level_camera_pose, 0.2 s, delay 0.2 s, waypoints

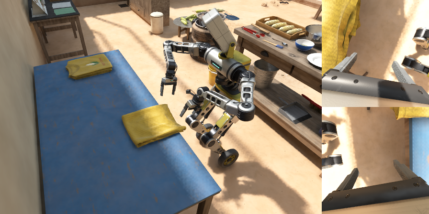R 46 1002 1320, -12 93 -35, -80 -30 -52, 100. L 176 1002 1097, -37 92 7, 80 29 52, 101. Base. Camera 1795, 0 65 76, 100 0 0
R512751580488593465420470448100 L544751524463592507580529552101 B500500500

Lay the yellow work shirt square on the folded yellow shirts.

R513750577483591462417466456100 L544750520460591508584533544101 B501500500
